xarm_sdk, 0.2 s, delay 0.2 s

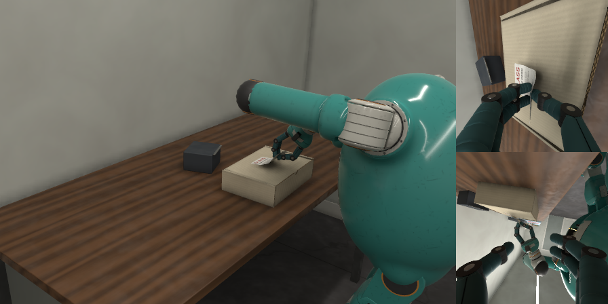R 312 -342 150, 15 95 -26, -97 9 -25, 57, tips 0 -38 145, 12 37 146, -12 37 147. L 406 -78 117, 61 2 -79, -79 2 -61, 0, tips 0 5 145, 12 -8 145, -12 -7 145. Base. Camera -263 1205 704, 52 -76 -38, -82 -58 3
right.set_servo_cartesian([312.0, -341.9, 149.8, -137.1, 68.9, -54.4])
right.set_gripper_position(387)
right.move_thumb(0.0, -37.9, 145.0)
right.move_index(11.5, 36.8, 146.3)
right.move_middle(-11.5, 36.6, 146.7)
left.set_servo_cartesian([406.0, -77.8, 117.2, -142.4, 1.5, -90.0])
left.set_gripper_position(0)
left.move_thumb(0.0, 5.5, 144.6)
left.move_index(11.5, -7.6, 145.2)
left.move_middle(-11.5, -7.5, 145.5)
base.move(0.0, 0.0, 0.0)

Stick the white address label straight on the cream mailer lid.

right.set_servo_cartesian([312.0, -341.9, 149.8, -137.1, 68.9, -54.3])
right.set_gripper_position(389)
right.move_thumb(0.0, -38.0, 145.0)
right.move_index(11.5, 37.1, 146.3)
right.move_middle(-11.5, 37.0, 146.8)
left.set_servo_cartesian([396.7, -77.8, 101.9, -150.0, 1.2, -89.6])
left.move_thumb(0.0, 5.0, 144.1)
left.move_index(11.5, -7.1, 144.7)
left.move_middle(-11.5, -7.0, 145.0)
base.move(0.0, -0.1, 0.0)
